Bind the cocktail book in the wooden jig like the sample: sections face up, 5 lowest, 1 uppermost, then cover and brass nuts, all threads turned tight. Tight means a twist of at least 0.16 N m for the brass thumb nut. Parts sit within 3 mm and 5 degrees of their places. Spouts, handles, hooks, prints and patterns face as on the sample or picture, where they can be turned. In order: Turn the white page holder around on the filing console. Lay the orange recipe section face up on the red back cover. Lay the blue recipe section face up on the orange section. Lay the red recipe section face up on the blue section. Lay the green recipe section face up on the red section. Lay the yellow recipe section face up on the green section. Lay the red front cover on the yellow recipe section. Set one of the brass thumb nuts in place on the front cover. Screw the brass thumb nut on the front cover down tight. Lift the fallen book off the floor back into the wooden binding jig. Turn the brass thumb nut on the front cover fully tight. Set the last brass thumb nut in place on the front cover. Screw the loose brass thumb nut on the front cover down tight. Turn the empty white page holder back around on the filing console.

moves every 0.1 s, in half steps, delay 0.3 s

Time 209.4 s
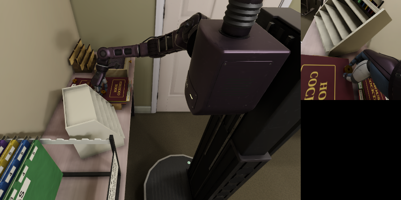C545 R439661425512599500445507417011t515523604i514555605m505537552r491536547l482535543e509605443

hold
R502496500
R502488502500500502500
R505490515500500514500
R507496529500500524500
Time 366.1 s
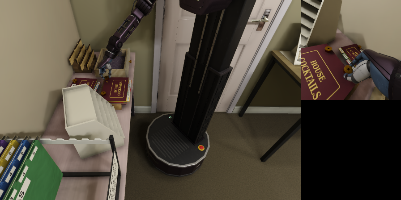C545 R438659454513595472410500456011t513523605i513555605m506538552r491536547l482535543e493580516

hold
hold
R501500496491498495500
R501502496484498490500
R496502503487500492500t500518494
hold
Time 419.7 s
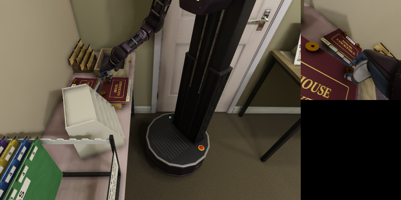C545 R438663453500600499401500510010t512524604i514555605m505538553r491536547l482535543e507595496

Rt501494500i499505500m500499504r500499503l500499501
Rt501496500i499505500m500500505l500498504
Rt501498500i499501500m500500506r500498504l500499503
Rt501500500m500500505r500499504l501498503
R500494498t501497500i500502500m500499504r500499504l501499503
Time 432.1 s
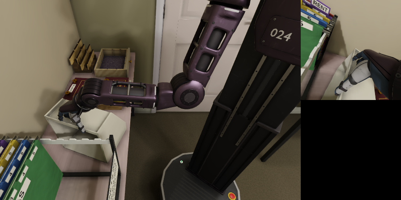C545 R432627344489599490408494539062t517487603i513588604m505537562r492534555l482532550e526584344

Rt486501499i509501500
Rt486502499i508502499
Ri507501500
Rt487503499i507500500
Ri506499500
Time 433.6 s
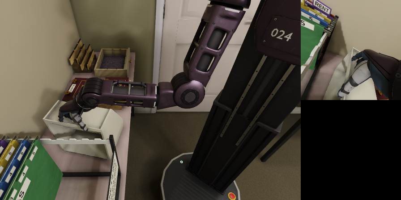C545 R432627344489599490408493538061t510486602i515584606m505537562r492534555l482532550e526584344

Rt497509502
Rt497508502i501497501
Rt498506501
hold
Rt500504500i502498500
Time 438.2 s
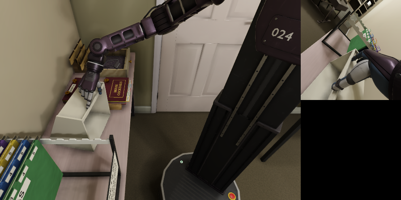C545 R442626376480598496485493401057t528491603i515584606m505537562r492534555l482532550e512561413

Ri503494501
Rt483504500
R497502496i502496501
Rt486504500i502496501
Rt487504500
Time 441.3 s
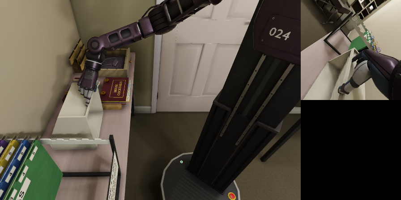C545 R441626378479598495490493401054t512492603i513580606m505537562r492534555l482532550e511561413

R512502496502522500500t494503500
R512502498502524498500t498502500i505500500
R514502498502524498500t502499501i504501500
R514502498502524498500t506496501
R514502498502524500500t506495501i503501500
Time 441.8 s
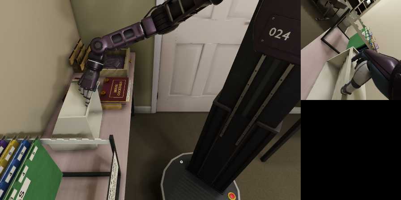C545 R441626378478598498479493403051t505494603i514580606m505537562r492534555l482532550e514561414

R512500498502524500500t505497500
R510494498502518500500i503500500
R508484497500510498500
R506470497500504498500i502499500
R506458497i501498500
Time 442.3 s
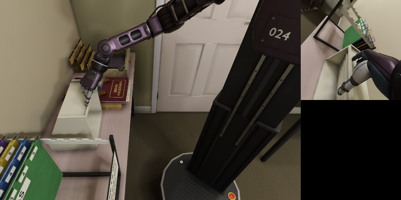C545 R443626379479598503460494409058t512490603i515583605m505537562r492534555l482532550e519561417

R510452498500504498500i498502500
R516452499499506496500i497506499
R539452502499510492500i497506498
R565456503496512488500
R592464505496514487500
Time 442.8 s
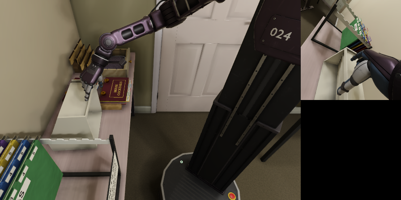C545 R445618379480598503455494411058t513490603i515585605m505537562r492534555l482532550e520557421

R607474507496516487500e596504519
R607484507496516487500e606518503
R600490506496516487500e607532487
R584496503498514488500e590530479
R565498502498512488500e571528476
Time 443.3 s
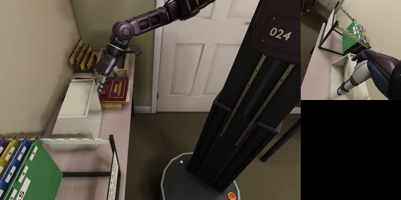C545 R463610381490599502446496416059t513490603i513586605m505537562r492534555l482532550e534553428

R543500501496510490500e546516482
R526500500497508492500
R514502498
R506500497
hold
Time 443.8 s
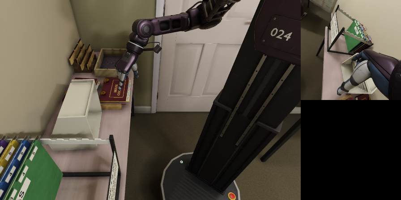C545 R480609382498600500437499422059t513490603i513586605m505537562r492534555l482532550e555559424

hold
hold
hold
R499502494
hold
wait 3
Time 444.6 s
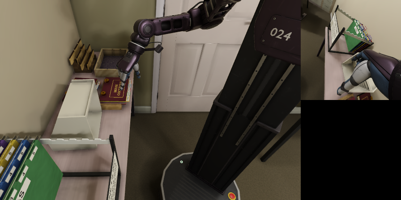C545 R481609382500600500436500423059t513490603i513586605m505537562r492534555l482532550e556559424

hold
hold
hold
hold
hold
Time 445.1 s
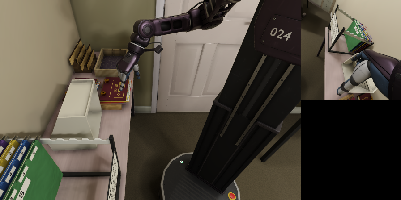C545 R481609382500600500436500423059t513490603i513586605m505537562r492534555l482532550e556560424

hold
hold
hold
hold
hold
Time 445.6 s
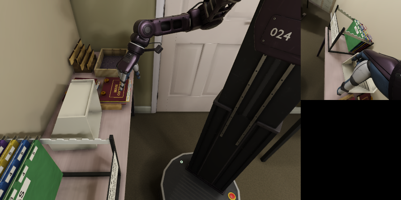C545 R481609382500600500436500423059t513490603i513586605m505537562r492534555l482532550e556559424

done
